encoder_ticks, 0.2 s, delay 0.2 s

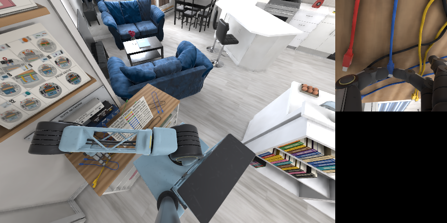R joints -52 75 -19 84 -126 -42 -24, 550 487 838, -23 12 -96, -90 -39 17, 8, tips 0 -18 159, 30 96 176, 0 13 160, -30 98 175. Torso joints 760. Base. Camera -6 158 1898, 41 -35 -84, -65 -76 0
1456,2896,1836,2999,619,1573,1778,8,0,-18,159,30,96,176,0,13,160,-30,98,175,760,0,0,2048

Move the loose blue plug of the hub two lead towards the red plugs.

1457,2901,1838,2995,621,1578,1775,0,0,-10,154,30,95,176,0,1,154,-30,95,176,761,0,0,2048
